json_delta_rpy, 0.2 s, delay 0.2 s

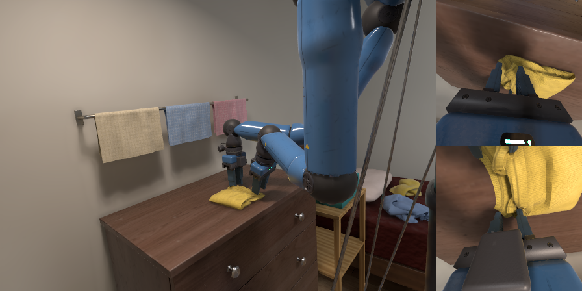R 535 -7 226, 3 0 -100, 0 100 0, 32. L 418 -4 228, 39 -16 -91, 3 99 -17, 32. Base. Camera -109 697 558, 71 -69 -18, -71 -70 -10

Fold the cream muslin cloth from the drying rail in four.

{"right": {"position": {"x": 0.0, "y": -8.6, "z": -0.3}}, "left": {"position": {"x": 0.3, "y": -8.3, "z": -0.3}, "rotation": {"roll": -2.1, "pitch": -0.2, "yaw": -0.4}}}
